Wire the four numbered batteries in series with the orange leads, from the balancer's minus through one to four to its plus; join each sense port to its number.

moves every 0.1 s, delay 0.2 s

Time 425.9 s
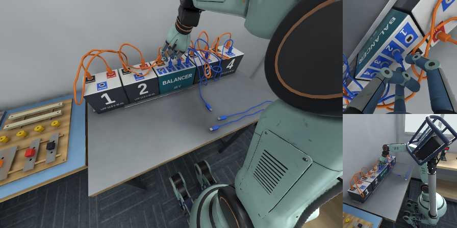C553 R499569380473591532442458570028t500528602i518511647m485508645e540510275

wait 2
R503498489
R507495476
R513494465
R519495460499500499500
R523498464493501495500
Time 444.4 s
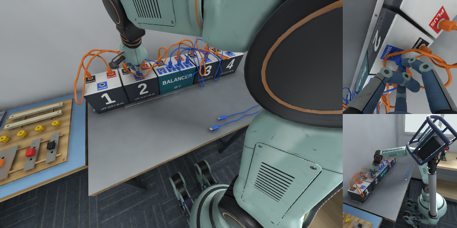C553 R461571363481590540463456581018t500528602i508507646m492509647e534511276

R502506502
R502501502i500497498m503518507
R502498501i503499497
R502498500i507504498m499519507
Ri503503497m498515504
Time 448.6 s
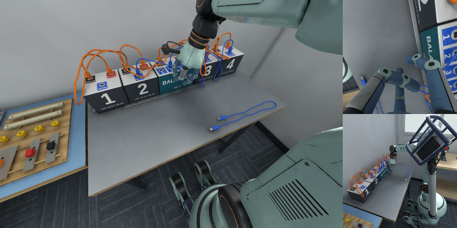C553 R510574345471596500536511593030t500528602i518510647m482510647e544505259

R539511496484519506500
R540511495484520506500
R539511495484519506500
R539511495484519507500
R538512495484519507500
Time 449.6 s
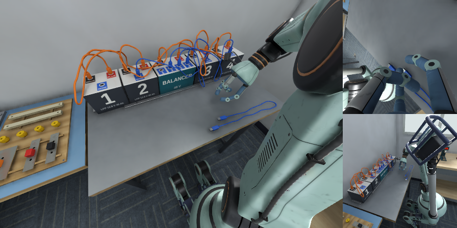C553 R553586339440578480572563529030t500528602i518510647m482510647e549510278

R531519482
R518515484
R508509490
hold
hold
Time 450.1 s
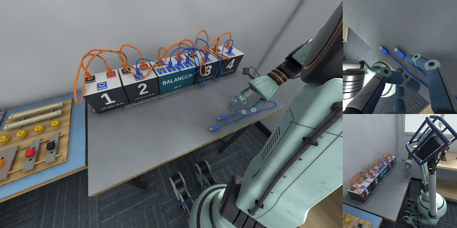C553 R570595330439577481573564524030t500528602i518510647m482510647e556512282

hold
R493504497499499500500
R485510494
R480516493500498500500
R478520493500498500500
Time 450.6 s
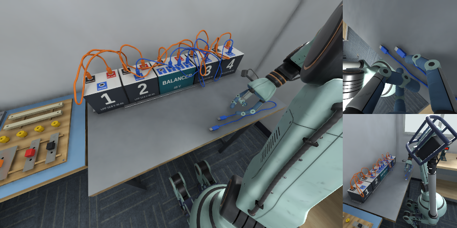C553 R568597329439577479573564525031t500528602i518510647m482510647e555512282

R483520494
R492516497
R497509499
hold
R500500500
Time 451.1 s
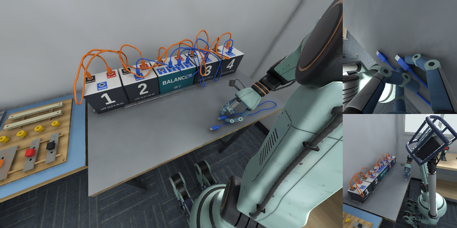C553 R560606326440577478572564526031t500528602i518510647m482510647e553511281

hold
hold
hold
Ri486492497m514492497
hold
Ri488493498
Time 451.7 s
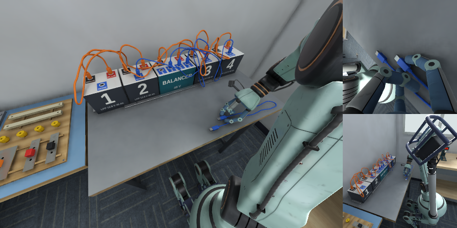C553 R560606326440577478572564526030t500528602i518510647m482510647e553511281

Ri483493495m518493494
Ri480495493m520495493
hold
Rm519498492
Ri480497491
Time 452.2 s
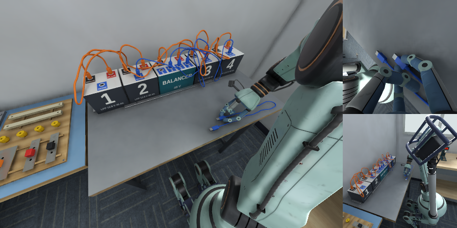C553 R560606326440577478572564526021t500528602i513503649m487503648e553511281

Rm520498491
hold
hold
hold
R491495508
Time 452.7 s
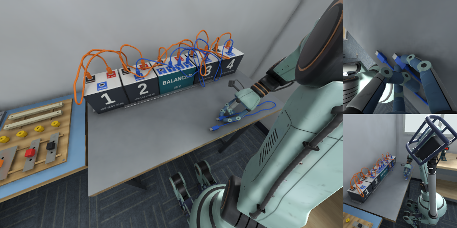C553 R560606326440577478572564526021t500528602i513503649m487503649e553511281

R480489517
R469483522
R463479524
R459476525
R461476523501499500500
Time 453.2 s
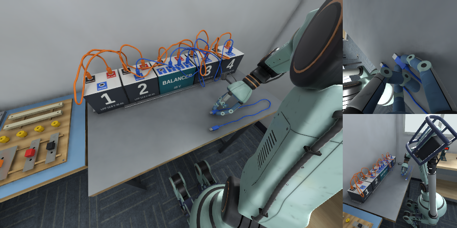C553 R550601333440577478572564526021t500528602i513503649m487503649e550511281

R467479518507494498500
R474484512514489495500
R478487509518486494500
R480487509519485493500
R481488508519485493500
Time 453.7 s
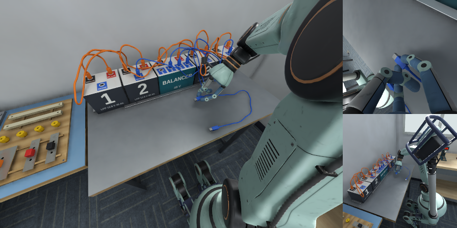C553 R532590343447583482572555543021t500528602i513503649m487503649e545509276

R480488508519484493500
R480488508519484493500
R481488508519485493500
R481488508519485492500
R481489508519485492500
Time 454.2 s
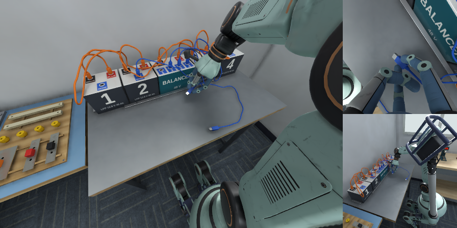C553 R521584348462592500558524578021t500528602i513503649m487503649e543507264

R480489508519484493500
R480489508519484493500
R481489509519484493500
R481488509519484493500
R482490509519485493500
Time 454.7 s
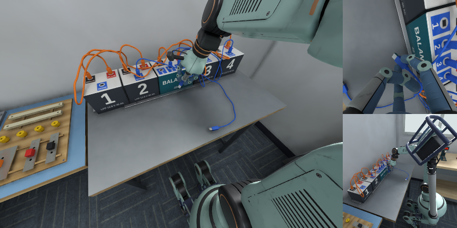C553 R512578353471593521537490593021t500528602i513503649m487503649e545505255

R481490509519485492500
R481490510519484492500
R482491511519484493500
R483492512518485493500
R483493512518485493500
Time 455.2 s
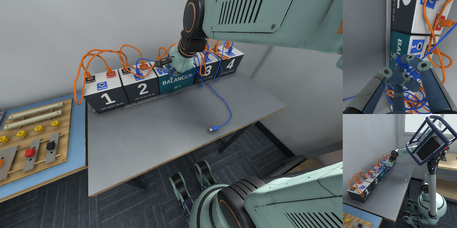C553 R500572359473584548501450587021t500528602i513503649m487503649e549504250

R483494515518485493500
R483494518517486493500
R485497520511491496500
R489499520
R493499514
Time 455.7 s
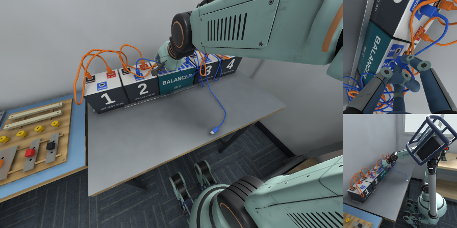C553 R490568368468569565472428563021t500528602i513503649m487503649e550504251

hold
hold
hold
hold
R501504500504500499500
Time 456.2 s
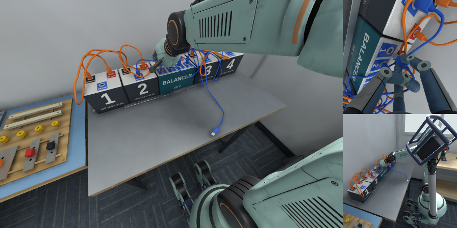C553 R488568373467568566472427562021t500528602i513503649m487503649e548505256

R501507500507500499500
R500508499508500499500
R499508498508500499500
R498508498
R499507499
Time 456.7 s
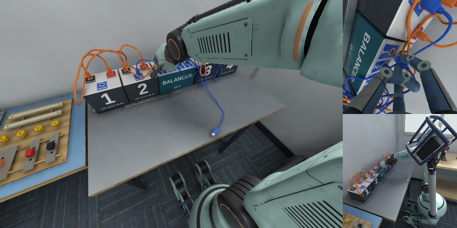C553 R488570373468562572471421555021t500528602i513503649m487503649e549505255

R500507500
R500505501
hold
R500503501
hold
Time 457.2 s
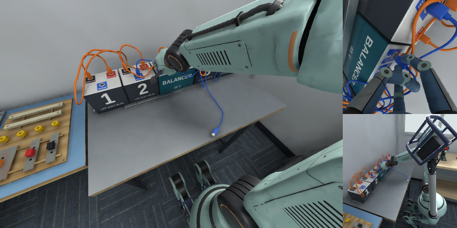C553 R488573373468560574471420552021t500528602i513503649m487503649e549505256

hold
R500506501
R500509501
R500511501
R499511501
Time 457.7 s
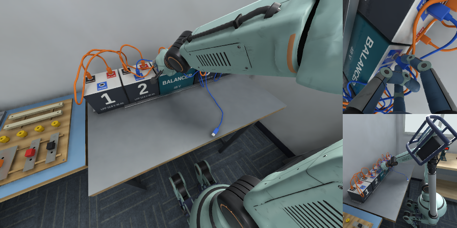C553 R488574373468559574471420552021t500528602i513504649m487504649e548505256

R499510501
hold
hold
hold
Ri508505500m495503500
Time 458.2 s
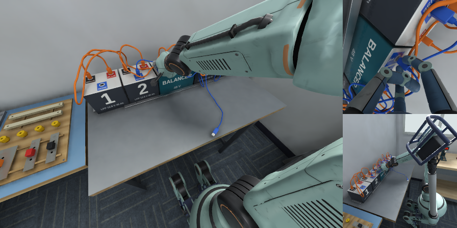C553 R488575372468559574471419552023t500528602i513507650m487507650e548505256

Ri513507500m492505500
Ri513507499m489506500
R500501501i508504501m490505501
Ri499500500m497501500
Ri496498499m501499499
Ri495498497m502498498
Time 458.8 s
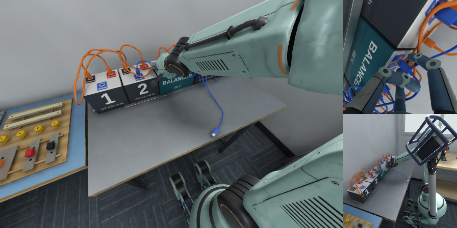C553 R488577373468560574471420552038t500528602i524514649m479512649e548505257

hold
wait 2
Rm498500500
hold
hold
R502498502497499498500
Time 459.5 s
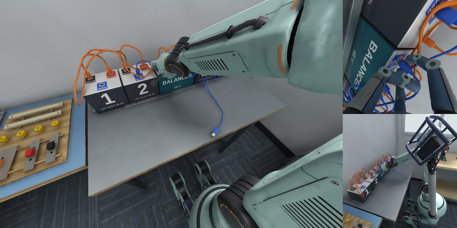C553 R488577373469560574471420553032t500528602i519511647m482511647e548505257

R502495503494497497500
R500493503491496496500
R499491503489495495500
R498491503488493494500m499501500
R498491503489493494500
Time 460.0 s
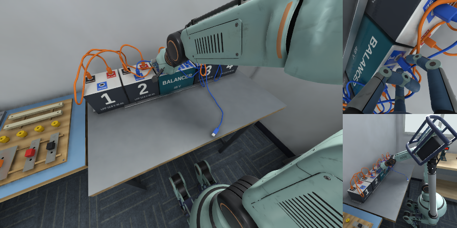C553 R488575373469569566464427559032t500528602i519511647m481510646e547505258

R499491504489494495500
R499490504488494495500
R499491504488494494500
R499491504489494494500
R500493504492496495500
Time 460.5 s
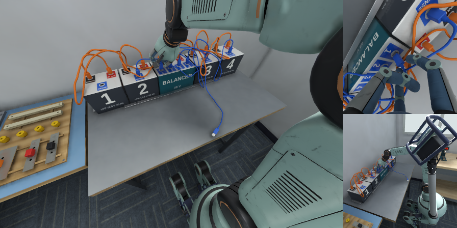C553 R488570374470584545450446568032t500528602i519512647m481509646e543507266

R500495503494497497500
hold
R501499501499500499500
hold
hold
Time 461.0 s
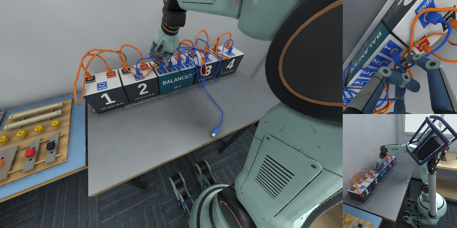C553 R487568375473590533443457570032t500528602i519512647m482509646e539509274

Ri492495500m510496501
Ri487492500m511495501
hold
Ri493496499
hold
Ri495497498m505499498
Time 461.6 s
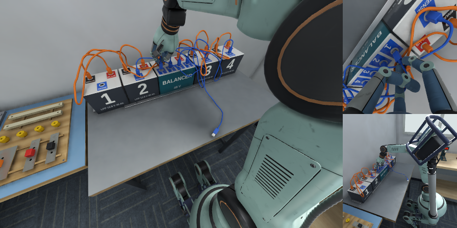C553 R488567375473591533443458570018t500528602i510506647m490505647e539510274

Ri493496497m507499497
Ri491495496m509498496
Ri490495495m511498496
Ri489494494m512499495
Ri488495493m513500494
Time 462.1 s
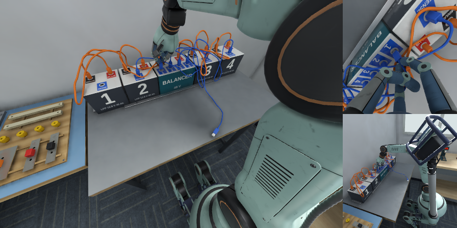C553 R488567375473591533443458570015t500528602i508504647m491504647e539510274

hold
R500502500
R500506500
R500510500
R500514500i498501500m502502500
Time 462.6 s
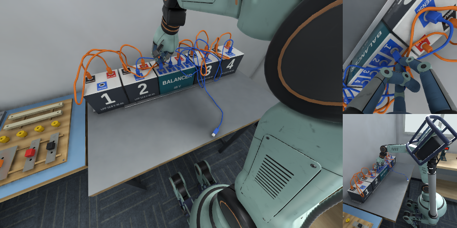C553 R488567375473591533443458570014t500528602i508504647m492503647e539510274

R499517501i497500499
R499519501i494499499m504501500
R499521501i491494496m507496498
Ri490489496m511491495
R499519503i488483494m514486492
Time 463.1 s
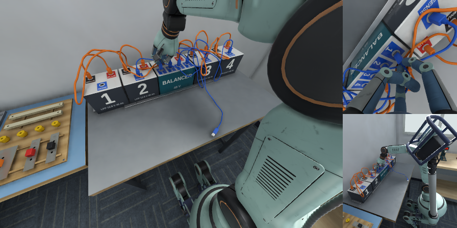C553 R488570375472590534443456569020t500528602i509509647m489509648e539509274

hold
hold
hold
R499512503
R500507503
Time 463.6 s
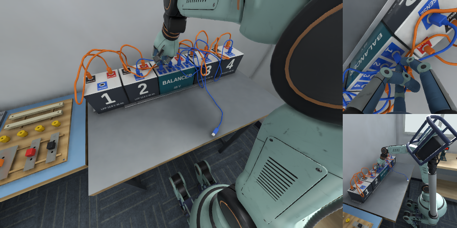C553 R487570375472589535443455569018t500528602i508505648m489505648e540509273

R500502502
R501498501
R501497500i497503497m514492492
Ri496509496m514491492
Ri496515497m513491492
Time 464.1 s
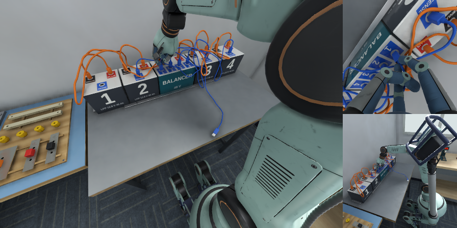C553 R487569375473590533443457570016t500528602i510499648m490501648e539509274

Ri491514494m511492493
Ri490507495
Ri498496500
Ri502491503
Ri505492503m500502500
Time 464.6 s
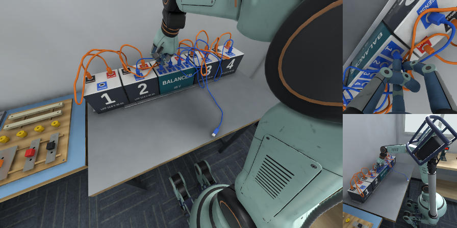C553 R488569375473591533442458570019t500528602i504514643m503491640e539510274

Ri513499501m489513503
Rm489513504
Ri509503500m487513505
Rm483512506
Rm482514506
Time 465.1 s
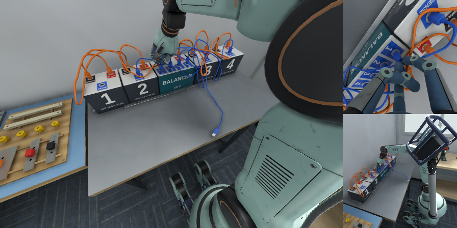C553 R488569375473591533442458570016t500528602i515509646m497499641e539510274

Rm481517507
Rm480516505
R500500501m494504502
Rm501498500
Rm504496499
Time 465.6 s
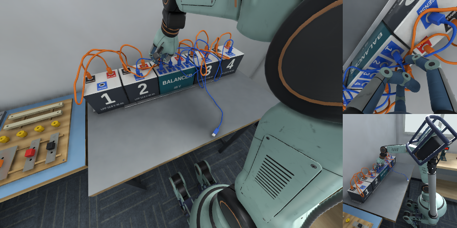C553 R488569375473591533443458570035t500528602i518510646m478515648e539510274

Rm503498499
hold
Rm501500500
R502499493
R505496481
R510496470498501500500
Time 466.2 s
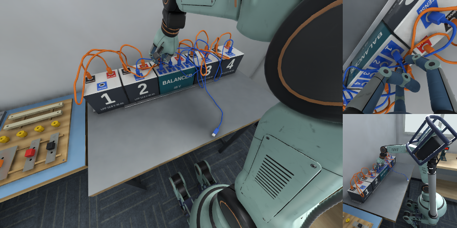C553 R488569375473591533443458570031t500528602i518510647m482510646e539510274

R516497464496503500500
R521500467491508500500
R522503474486513500500
R522506480483516500500
R523507481482517500500
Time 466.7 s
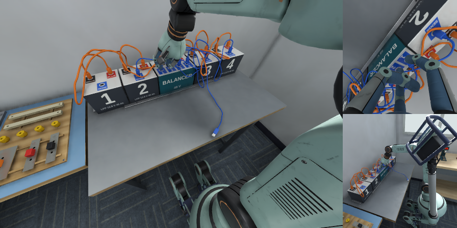C553 R495567360475592529447462576031t500528602i518510647m482511647e544506262

R524507482482517499500
R525507484482516499500
R526508484482517500500
R525509485482517500500
R525509485482517499500
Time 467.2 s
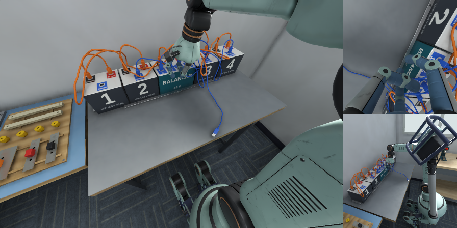C553 R508571349480598505474490596031t500528602i518510647m482511647e544506262

R526510485482516499500
R526510485482516500500
R527511485482517500500
R526511486483517499500
R526511485483517499500
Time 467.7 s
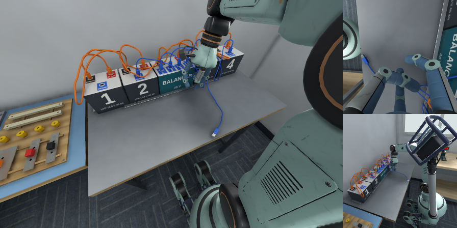C553 R521576340479596481502520598031t500528602i518510647m482511647e543507267

R525511485483516500500
R526512485482516500500
R526514485482516499500
R526514485483516499500
R528517482488511500500
